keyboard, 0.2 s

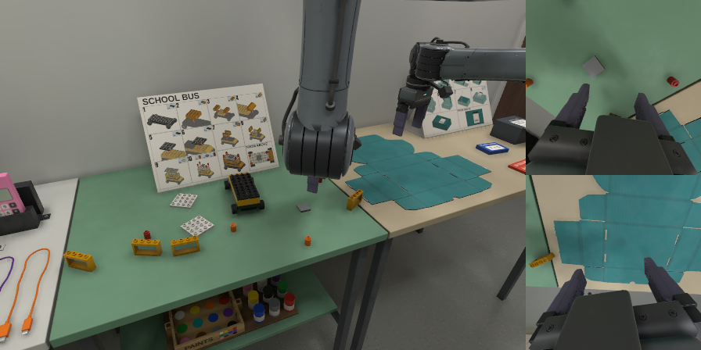R 444 366 894, 0 100 0, 80 0 60, 94. L 155 475 758, -1 100 0, 44 0 90, 73. Base. Camera 1332, 0 51 86, 100 0 0

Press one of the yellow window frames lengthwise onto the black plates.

L> d51 f5 s7 e10
